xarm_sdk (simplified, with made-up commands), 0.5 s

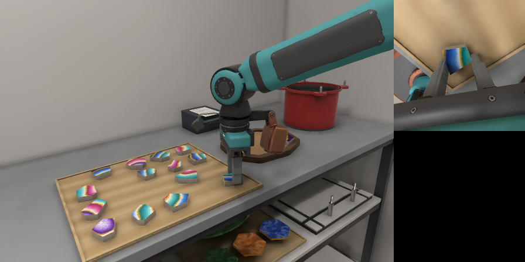R 449 114 27, 0 0 -100, 85 -53 0, 37. Camera 23 556 359, 74 -58 -33, -63 -78 -4
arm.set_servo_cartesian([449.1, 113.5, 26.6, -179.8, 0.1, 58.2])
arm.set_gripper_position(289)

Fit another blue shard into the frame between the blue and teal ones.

arm.set_servo_cartesian([452.0, 108.1, 48.3, -180.2, 0.0, 60.9])
arm.set_gripper_position(0)
